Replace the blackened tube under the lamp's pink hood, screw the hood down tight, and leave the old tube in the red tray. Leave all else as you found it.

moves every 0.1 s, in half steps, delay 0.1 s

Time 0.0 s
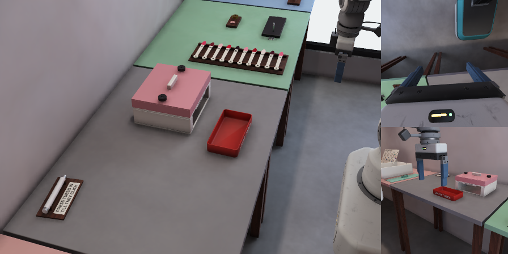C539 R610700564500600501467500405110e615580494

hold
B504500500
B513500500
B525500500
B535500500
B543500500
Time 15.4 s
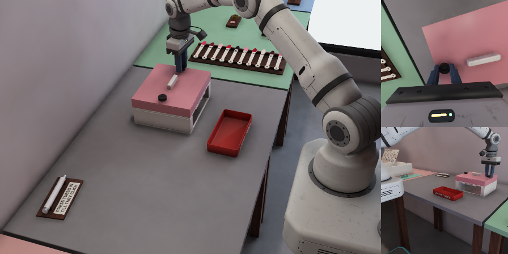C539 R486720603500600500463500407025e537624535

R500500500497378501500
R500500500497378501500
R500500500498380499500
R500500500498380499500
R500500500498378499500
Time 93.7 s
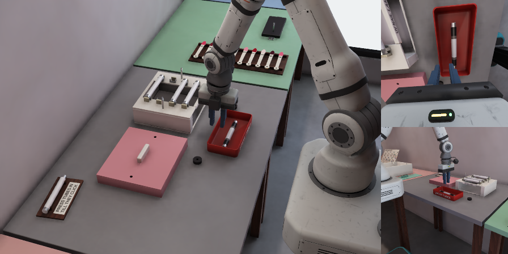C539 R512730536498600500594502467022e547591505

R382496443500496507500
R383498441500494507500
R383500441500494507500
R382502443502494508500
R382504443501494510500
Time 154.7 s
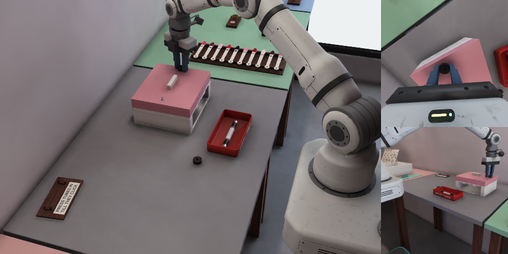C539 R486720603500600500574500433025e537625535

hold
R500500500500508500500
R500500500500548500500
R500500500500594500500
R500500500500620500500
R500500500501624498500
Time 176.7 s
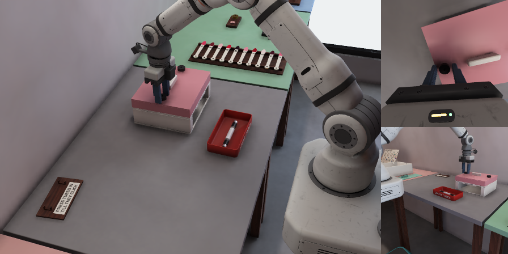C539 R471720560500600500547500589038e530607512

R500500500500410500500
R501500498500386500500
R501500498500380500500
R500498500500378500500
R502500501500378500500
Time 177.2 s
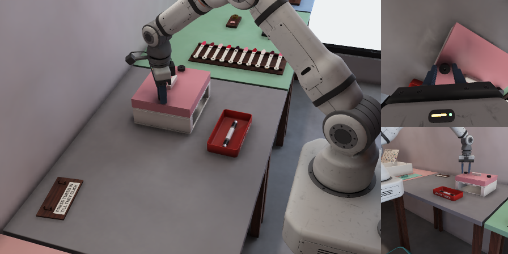C539 R471720559500600500466500594038e530607512

R502500501498380499500
R500500500498380499500
R500498500500378500500
R500500500500378500500
R500500500500378500500
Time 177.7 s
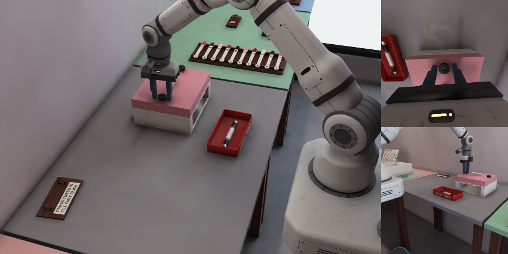C539 R471720560500600500401500516038e530607512

R500500500498380499500
R500500500498380499500
R500498500500380500500
R500500500499378502500
R501498498500378500500
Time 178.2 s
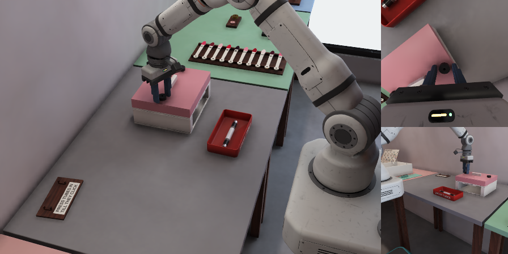C539 R471720560500600500437500422038e530607512

R503500499498380499500
R500500500500380500500
R500500500500378500500
R500498500500378500500
R500498500498380499500
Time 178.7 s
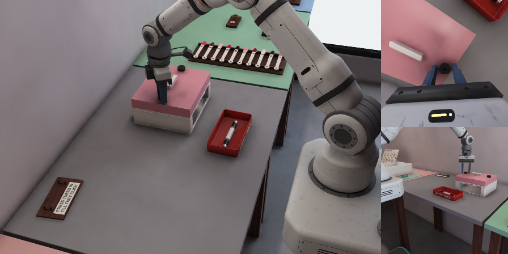C539 R471720560500600500537500407038e530607512

R500500500500380500500
R500500500500378500500
R500500500500378500500
R500500500498380499500
R502500501497388501462
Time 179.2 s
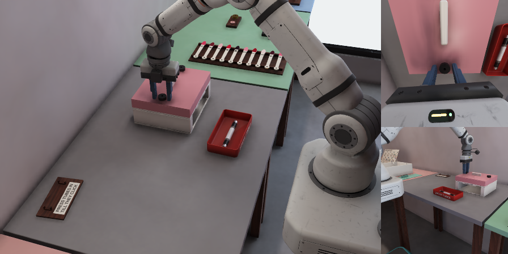C539 R471720560500600500599500487038e530607512

R500498500499426502500
R500498500502468501500
hold
R500500500500500500500
hold
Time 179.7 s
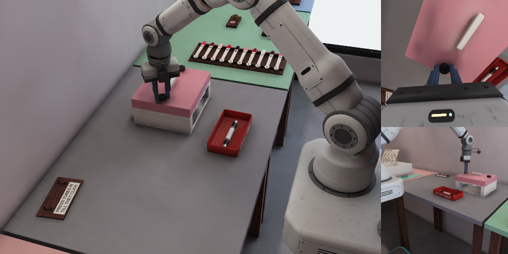C539 R471720560500600500595500530025e530607512

R500500500500508500500
R500500500500548500500
R500500500500590500500
R500500500500616500500
R500500500500620500500
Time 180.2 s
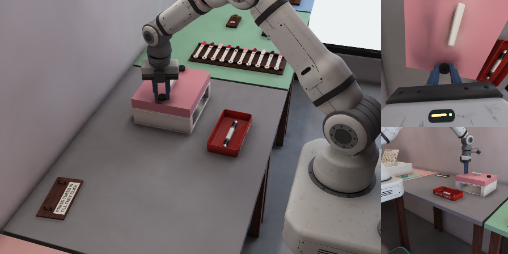C539 R471720560500600500599500489025e530607512

R500500500500622500500
R500500500500622500500
R500500500500622500500
R500500500501620498500
R500500500501620498500
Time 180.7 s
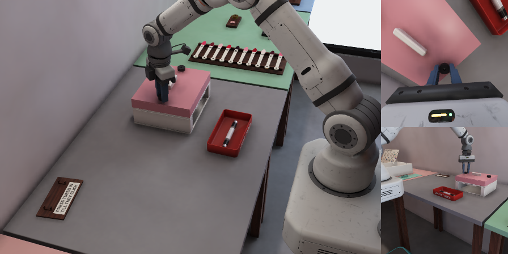C539 R471720560500600500539500408025e530607512

R500500500501622498500
R500500500500622500500
R499500502500620500500
R499500502501620498500
R499500502501622498500
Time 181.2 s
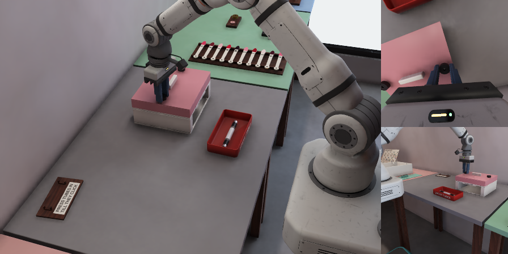C539 R471720560500600500440500420025e530607513

R499500502501622498500
R499500502503622499500
R499500502503620499500
R499500502501620498500
R499500502501622498500
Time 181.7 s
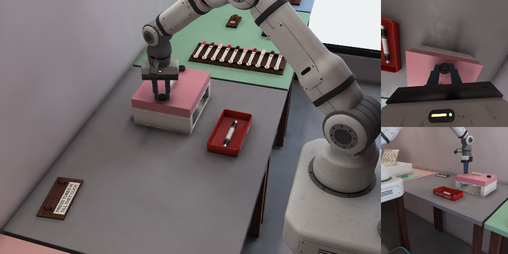C539 R471720560500600500401500513025e530607512

R501500503501622498500
R502500501501620498500
R502500501501620498500
R502500501501622498500
R502500501501622498500
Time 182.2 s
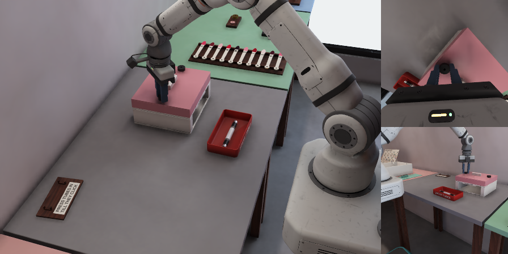C539 R471720560500600500463500593025e530607512

R502500501501622498500
R502500501501614498500
R500500500501574498500
R500500500501530498500
hold
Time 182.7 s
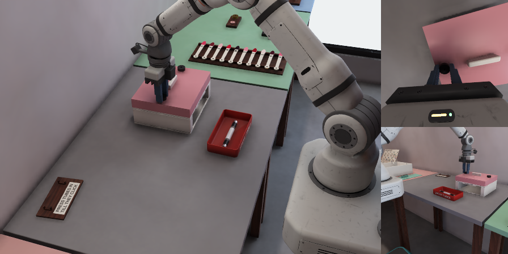C539 R471720560499600500546500589025e530607513

hold
R500500500501500498513
hold
hold
hold
R503500499500492500500
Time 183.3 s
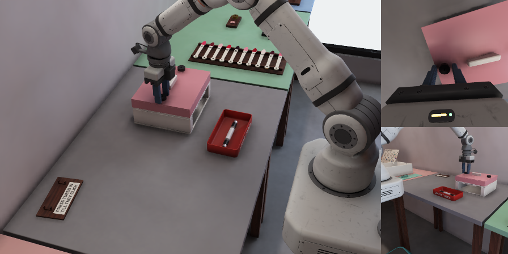C539 R471720560500600500547500588038e530607512

R503500499500452500500
R500500500500410500500
R500498500500386500500
R500498500500380500500
R500498500498378499500
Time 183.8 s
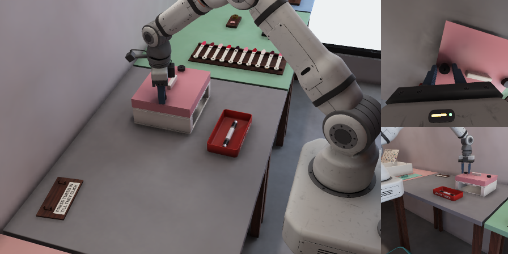C539 R471720560500600500487500599038e530607512

R500500500498378499500
R500502500497380501500
R502500501499380502500
R502498501500380500500
R500498500500378500500
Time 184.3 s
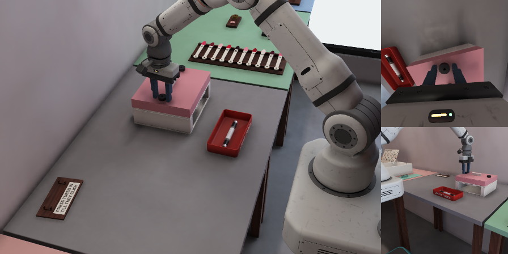C539 R471720560500600500407500537038e530607513

R498500499500378500500
R500500500500378500500
R501500498500380500500
R501500498498380499500
R500500500498380499500
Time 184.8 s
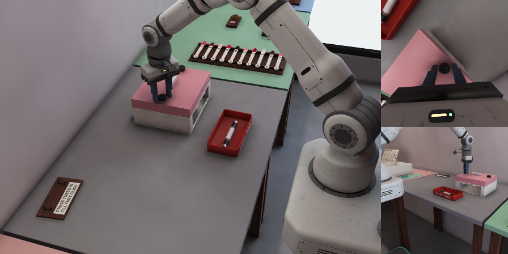C539 R471720560500600500422500437038e530607512

R500500500500378500500
R500498500500378500500
R500498500500378500500
R500500500498380499500
R502500501498380499500
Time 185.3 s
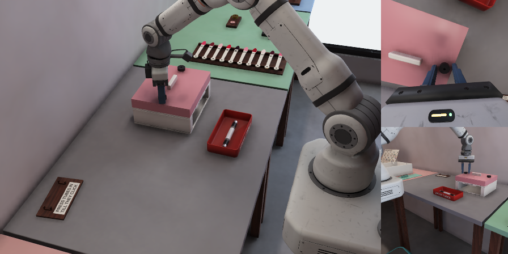C539 R471720560500600500517500401038e530607512

R502500501500380500500
R500498500499378502500
R500500500499378502500
R500500500500378500500
R500500500500380500500
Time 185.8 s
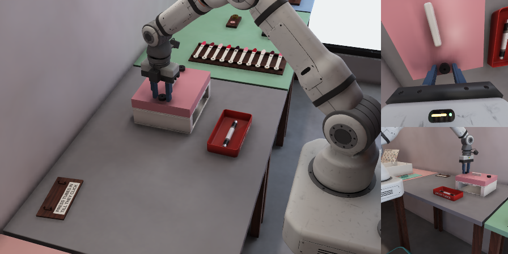C539 R471720560500600500594500466038e530607513

R500498500500388500462
R500500500500426500500
R500500500500468500500
hold
R501500498500508500500
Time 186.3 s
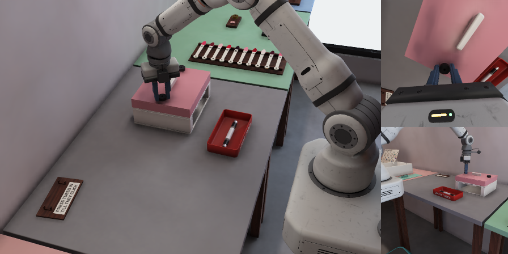C539 R471720560500600500595500530025e530607512

R501500498500548500500
R501500498500592500500
R500500500500616500500
R500500500500622500500
R498500499500622500500
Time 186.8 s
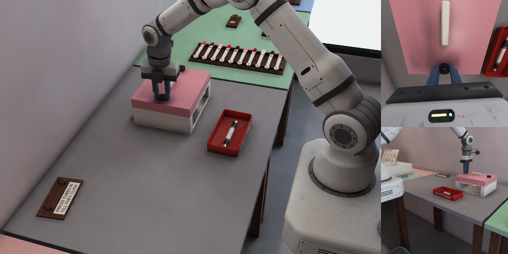C539 R471720560500600500595500469025e530607513

R498500499500622500500
R498500499500620500500
R498500499501620498500
R498500499503622499500
R497500501503622499500
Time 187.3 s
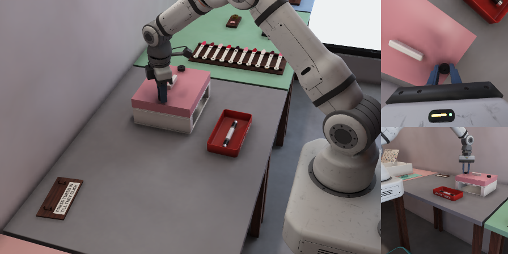C539 R471720560500600500519500402025e530607513

R497500501502620501500
R497500501502620501500
R499500502503622499500
R499500502501622498500
R499500502501620498500
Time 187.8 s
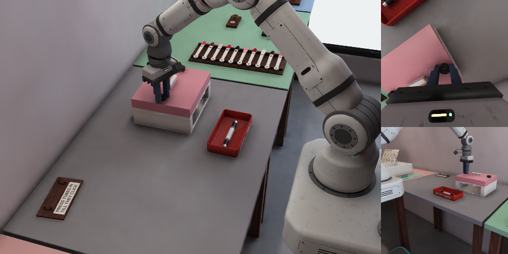C539 R471720559500600500424500435025e530607513

R499500502503620499500
R499500502503622499500
R499500502501622498500
R501500503501622498500
R501500503501620498500
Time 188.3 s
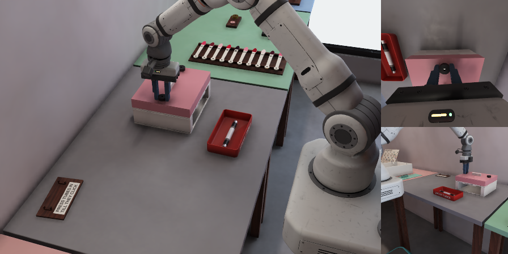C539 R471721559500600500406500534025e530607513

R501500503501620498500
R501500503501620498500
R502500501501622498500
R502500501501622498500
R502500501501622498500
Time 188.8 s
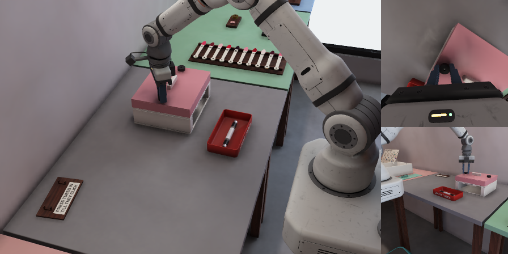C539 R471721560500600500484500599025e530607513

R502500501501614498500
R502500501501574498500
R502500501501530498500
hold
hold
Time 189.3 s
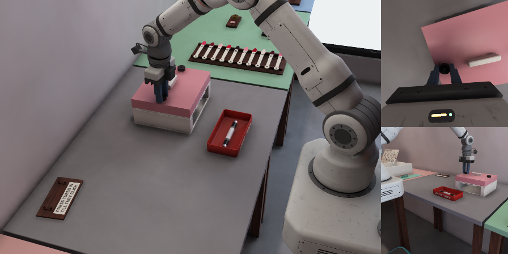C539 R471721560499600500547500588025e530607513

R500500500501500498513
hold
hold
hold
R501498498500492500500
R503498499500452500500
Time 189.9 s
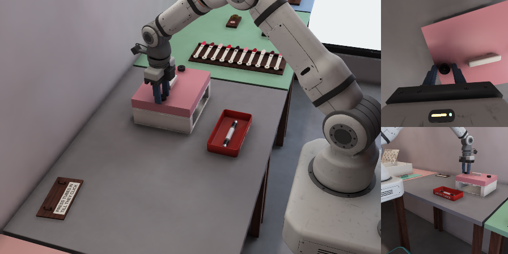C539 R471721560500600500547500588038e530608513

R502500501500408500500
R500500500500384500500
R500500500500378500500
R500498500498378499500
R500500500498378499500
